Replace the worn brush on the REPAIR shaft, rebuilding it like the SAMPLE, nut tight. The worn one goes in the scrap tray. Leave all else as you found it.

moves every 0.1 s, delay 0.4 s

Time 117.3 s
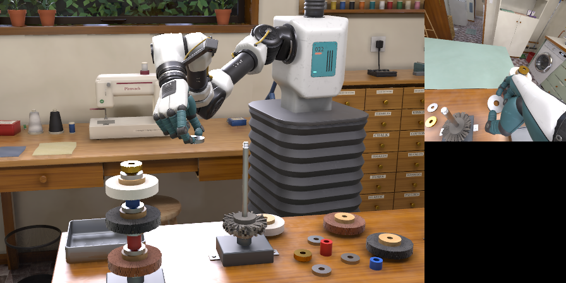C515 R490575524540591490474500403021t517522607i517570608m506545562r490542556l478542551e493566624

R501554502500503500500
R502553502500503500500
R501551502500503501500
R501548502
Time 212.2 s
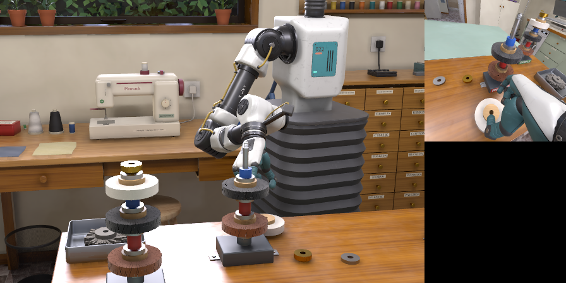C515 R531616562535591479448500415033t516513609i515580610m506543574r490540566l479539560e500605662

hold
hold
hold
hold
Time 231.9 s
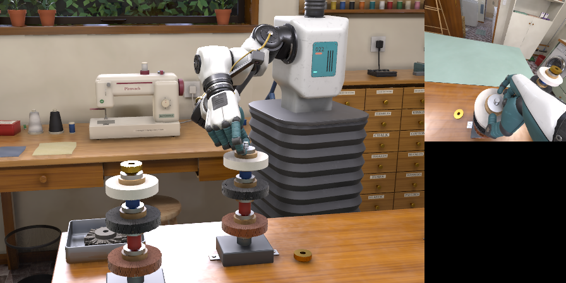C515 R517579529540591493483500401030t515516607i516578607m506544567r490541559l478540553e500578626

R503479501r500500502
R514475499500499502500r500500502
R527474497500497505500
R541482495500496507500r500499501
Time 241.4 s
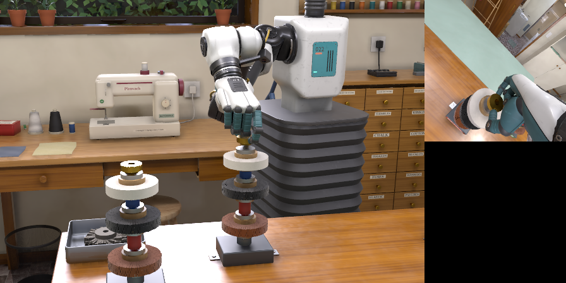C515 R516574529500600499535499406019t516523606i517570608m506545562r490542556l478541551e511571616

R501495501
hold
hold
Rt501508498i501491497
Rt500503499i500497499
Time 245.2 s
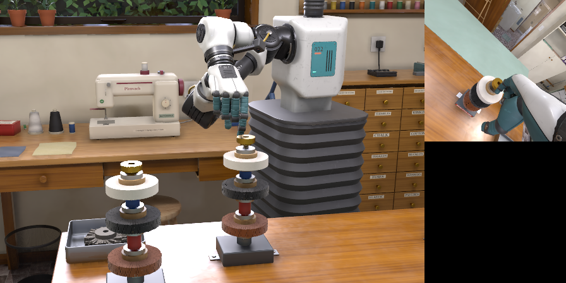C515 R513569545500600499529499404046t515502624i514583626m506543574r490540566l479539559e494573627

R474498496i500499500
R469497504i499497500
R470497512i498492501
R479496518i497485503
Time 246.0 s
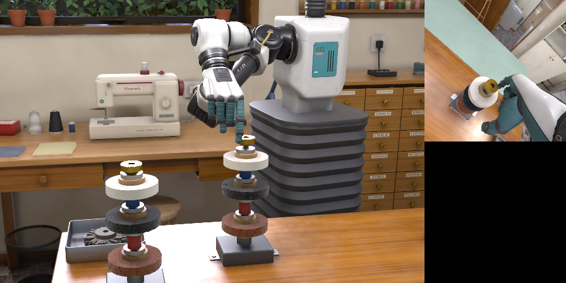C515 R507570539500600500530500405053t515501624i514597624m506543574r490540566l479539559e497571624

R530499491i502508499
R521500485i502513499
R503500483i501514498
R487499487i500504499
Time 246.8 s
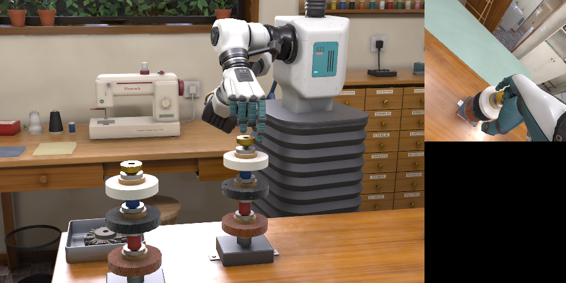C515 R519570538500600500530500405052t515501624i516595625m506543574r490540566l479539559e506575621

R491497514i500487502
Ri500497500
Ri500502500
hold
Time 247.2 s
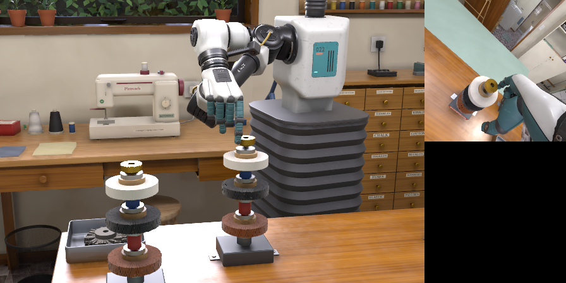C515 R507570539500600500530500405053t515502624i514596625m506543574r490540566l479539559e497571624

Ri501502500
hold
hold
R500498502
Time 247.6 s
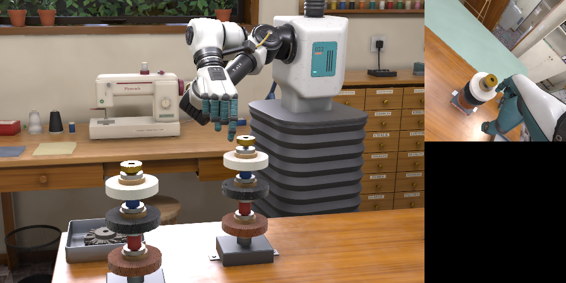C515 R506570542500600500530500405050t515501624i514591626m506543574r490540566l479539559e492571627

hold
hold
R509498507
R518498511
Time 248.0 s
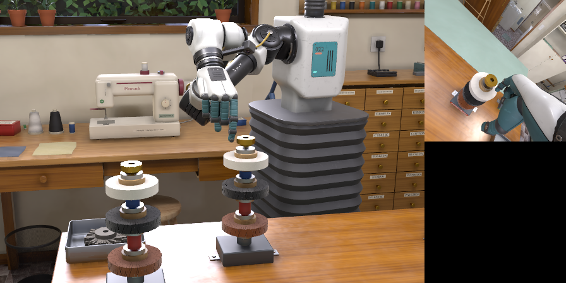C515 R505570541500600500530500405050t515501624i515592626m506543574r490540566l479539559e492571627

R526498508
R534499500
R533499491i503507499
R524500484501499500500i502513499
R505500482i501515499
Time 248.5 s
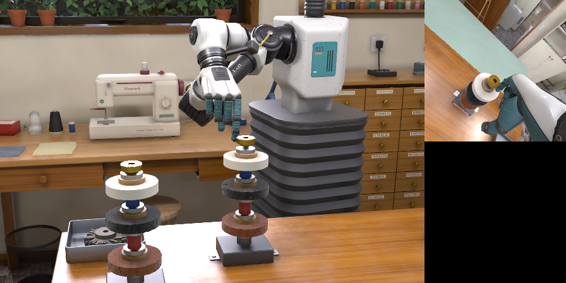C515 R508570543500600500529500404050t515501624i514590626m506543574r490540566l479539559e492572628

R487500487i500504500
R473498496i499498500
R469497504
R471497512i498492501
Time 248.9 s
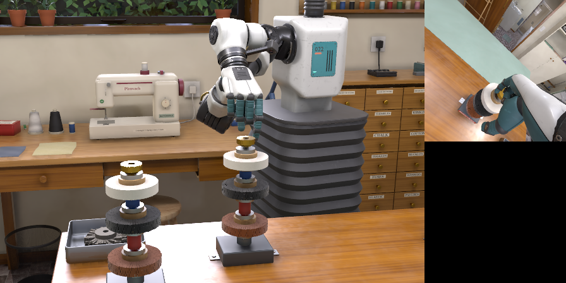C515 R519570541500600500530500404050t515501624i516590625m506543574r490540566l479539559e505576622

R480496518i498486502
R499497520i500487502
R516498515i500496501
R528499506i500501500
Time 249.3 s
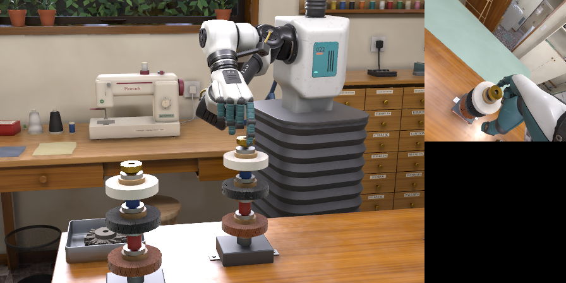C515 R511571537500600501530501405056t515501624i517603623m506543574r490540566l479539559e501572622

R533499498i500503500
R530499490i501508499
R521499485i501513499
R503499484i500514499
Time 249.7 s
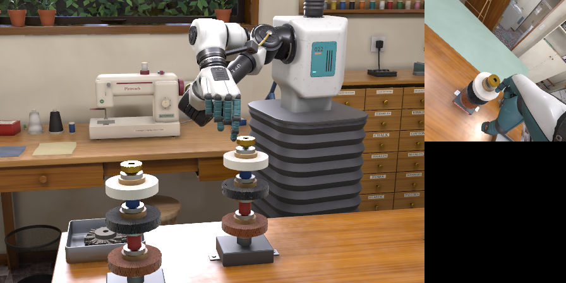C515 R508570544500600500530500405049t515501624i515588626m506543574r490540566l479539559e492572628

R487499487i500505499
R474498496i500499500
R469497504i499496500
R471498512i498492501
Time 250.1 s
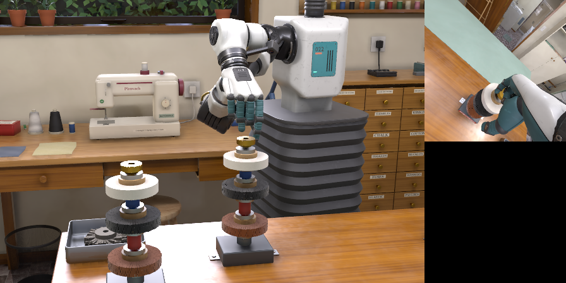C515 R520570541500600500530500405050t515501624i515590626m506543574r490540566l479539559e505576622

R480497518i498485503
R498497519i500487502
R515497515i500496501
R528499507i501502500
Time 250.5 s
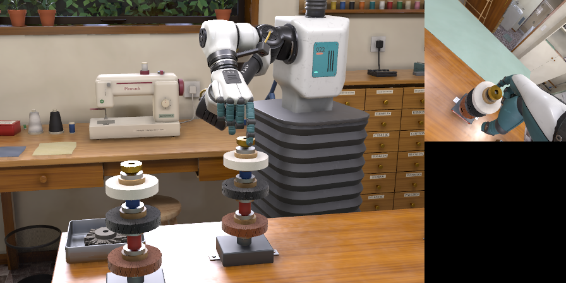C515 R511571537500600501530501405056t515501624i516603623m506543574r490540566l479539559e501572622

R533500499
R530500490i502508499
R521500484i501512499
R504499483i500514499
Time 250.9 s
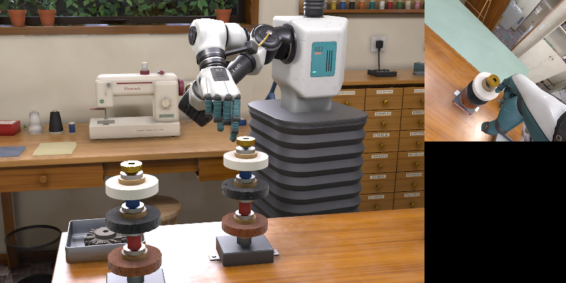C515 R508570544500600500530500405049t515501624i514588626m506543574r490540566l479539559e492572628

R488499488i500505499
R474498496i500499500
R469497504i499496500
R470497512i498492501
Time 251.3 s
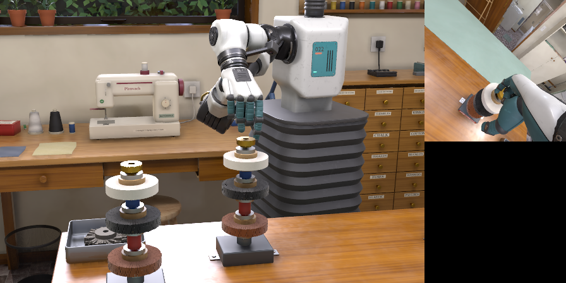C515 R519571541500600500530500405050t515501624i516590626m506543574r490540566l479539559e505576622

R480497518i498485503
R499497519i500487502
R515497515i500497501
R528499507i500502500
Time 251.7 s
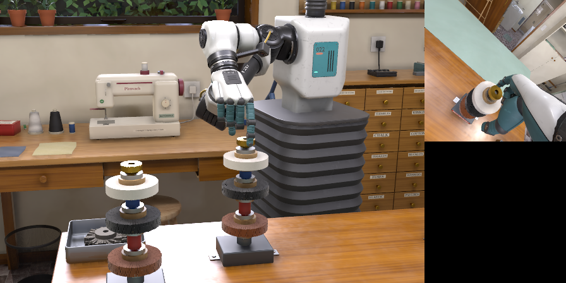C515 R512571537500600501530501405056t515501624i517603623m506543574r490540566l479539559e501572622

R533500498
R530500490i502508499
R521500485i501513499
R503499484i500514498
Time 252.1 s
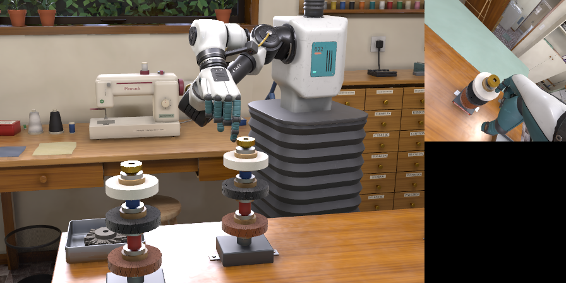C515 R508571544500600500530500405049t515502624i515588626m506543574r490540566l479539559e492572628

R487499487i500504499
R474498496i500498500
R469497504
R471497512i498491502
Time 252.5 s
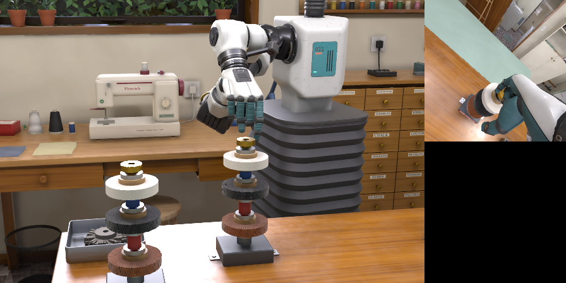C515 R520571541500600500530500405050t515501624i515590626m506543574r490540566l479539559e505576622

R479497517i498485503
R491497514i500486502
R499497506i500496500
Ri500502500
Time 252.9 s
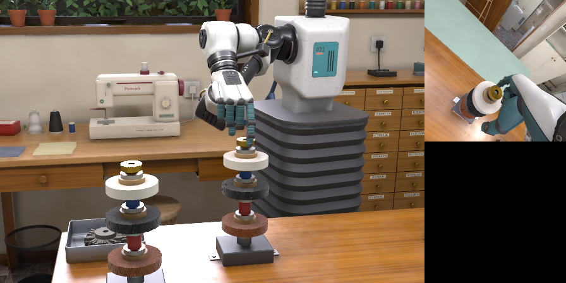C515 R512572537500600501530501405056t515501624i517603623m506543574r490540566l479539559e501573622

Ri500504500
hold
hold
R507498507
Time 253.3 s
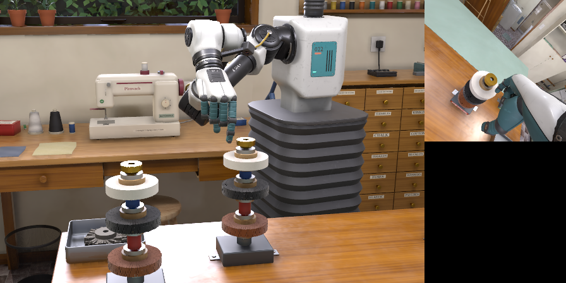C515 R505571542500600500530500405048t515502624i515587626m506543574r490540566l479539559e492571627

R517499511
R527499508
R533499501i502501500
R532499491i503507499
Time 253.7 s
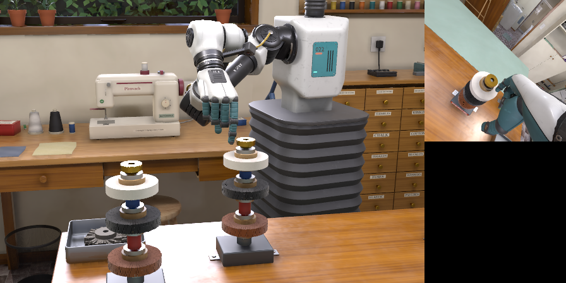C515 R506571541500600501530500405050t515501624i515591626m506543574r490540566l479539559e492571627

R524500484500499500500i503512499
R506500482i501515499
R487500487i500506499
R473498496i499499500
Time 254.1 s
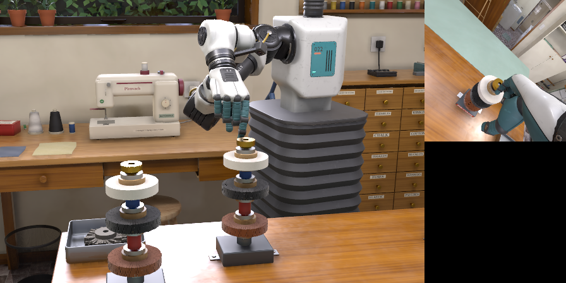C515 R514571545500600500529500404046t515501624i514582626m506543574r490540566l479539559e497575626

R468497504
R471497512i498491501
R481497518i498485502
R499497519i500487502
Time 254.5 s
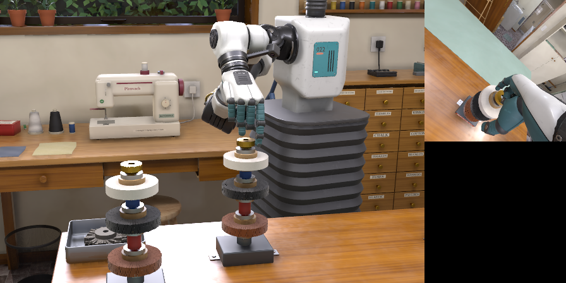C515 R518572537500600501530501405052t515501624i516595625m506543574r490540566l479539559e506575621

R515498515i500498501
R528499506i500502500
R533499498i500503500
R530499490i501508499
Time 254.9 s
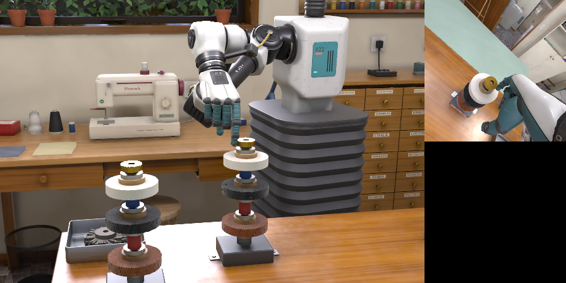C515 R506572540500600500530500405051t515501624i515592625m506543574r490540566l479539559e493571627

R521499485i501513499
R504499483i500515499
R488499487i500508499
R475498495i500499500
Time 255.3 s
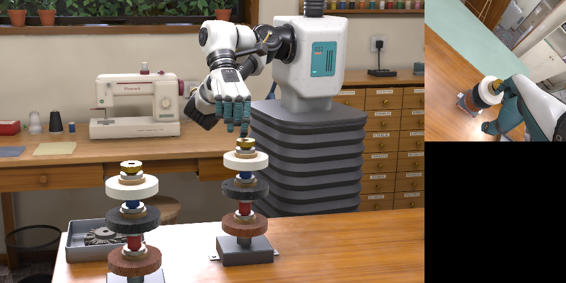C515 R514571544500600500529500404045t515501624i514581626m506543574r490540566l479539559e497575626

R468498504
R471498512i498491501
R479497517i498486502
R491497514i500487502
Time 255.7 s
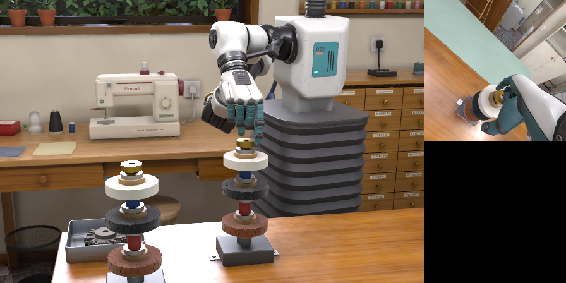C515 R518572538500600501530501405053t515501624i516596625m506543574r490540566l479539559e506575621

Ri500497501
Ri500502500
hold
hold
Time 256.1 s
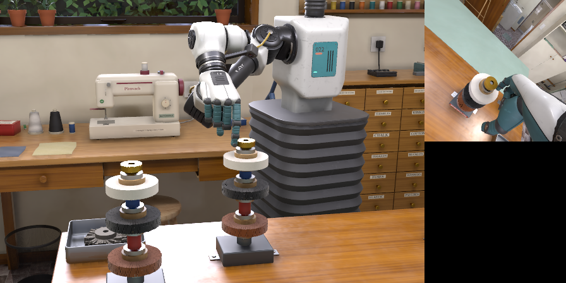C515 R506572540500600500530500405051t515501624i515592625m506543574r490540566l479539559e493571626

hold
R508497507i501501500
R517498511
R527499508
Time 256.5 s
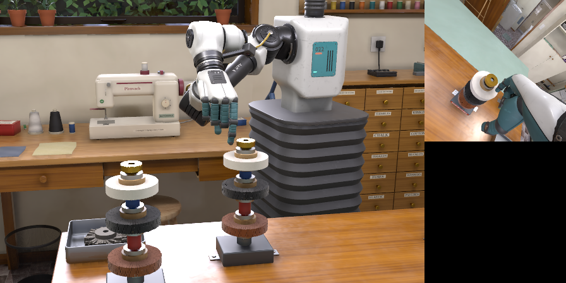C515 R506572541500600500530500405050t515501624i514591625m506543574r490540566l479539559e492571628

R533499501
R533499491i503506500
R525500483i502512499
R513500477i501516499
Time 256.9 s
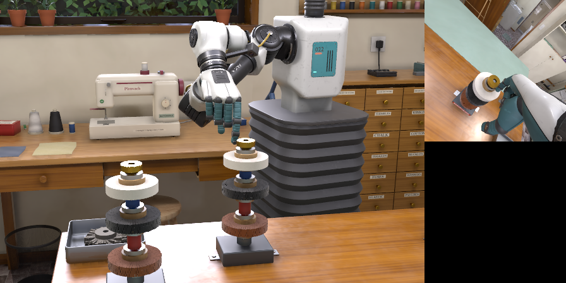C515 R508572543500600500529500404050t515501624i513591625m506543574r490540566l479539559e492572628

R502500476t500496500i500510499
R492498477t500486499i500513499
R487496480i499509499
R490492489
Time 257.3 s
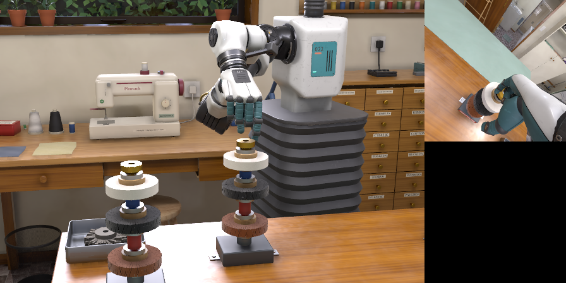C515 R519572541500600500530500404049t515501624i516589626m506543574r490540566l479539559e505577622

R497490497
R501492501
hold
hold
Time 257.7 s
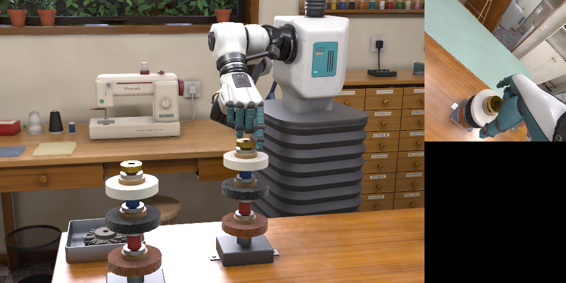C515 R517572530500600501530501405069t515490624i516605624m506543574r490540566l479539559e512571616

hold
hold
Ri501500500m500500504
Ri504500500m499505522
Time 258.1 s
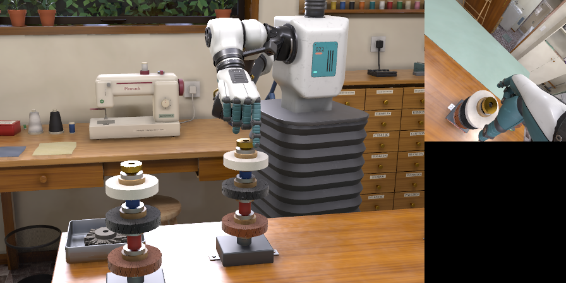C515 R516570529500600500530500405071t515488623i515605624m506543574r490540566l479539559e513569614

Ri507501500m499528544
Ri507501500m500552543
Rm501555525
Rm501533506
Rm501516500
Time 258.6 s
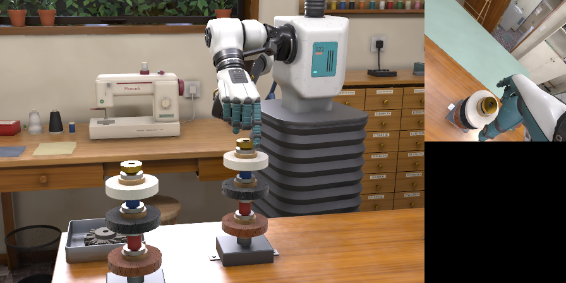C515 R516570529500600500530500405072t515488623i518605624m506545589r490540566l479539559e513569615

hold
hold
R501495501t500508501i500494501m500494500
R501494500t500517501i500484501m500487500
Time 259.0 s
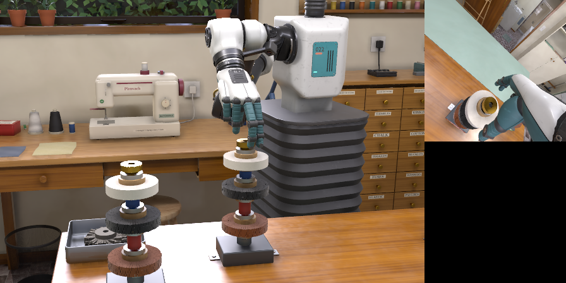C515 R516570529500600500530500405096t515488623i523606624m506602625r490540566l479539559e513569615

R501499501i500485501m500487500
R501504502500499500500t500513500i500487500m500487500
R500505502500494500500t500514500i500488500m500488500
R500504501500487500500t500508500i500489500m500488500
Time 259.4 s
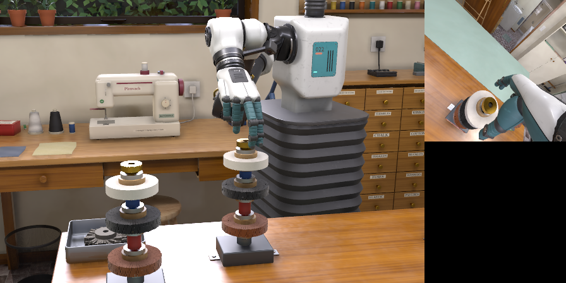C515 R516569529500600500530500405094t515493624i523602625m506602625r490540566l479539559e513569614

R501502501500474500500t500506500i500495500m500495500
R502501502500462500500t500503500i500497500m500495500
R501499502499460500500t500503500i500498500m500499500
R501499501499463500500t501514498i500492499m500493499r500500498l500500498
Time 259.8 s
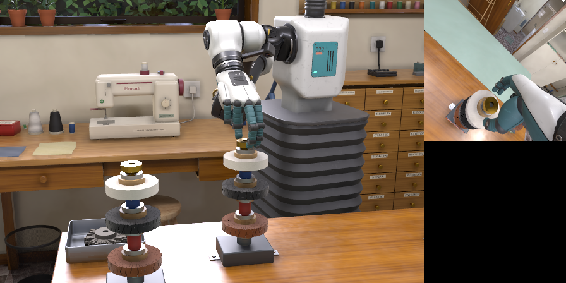C515 R516571529500600500536500407057t515512624i523582625m506585625r490540566l479539559e513569615

R502499501500472500500t500505500i500497500m500497500r499500500l500499500
R502498502500486500500t501514498i500493499m500491499r500500498l500500498
Rt499494501i500504501m500502501r500500501l500500501
Rt499493501
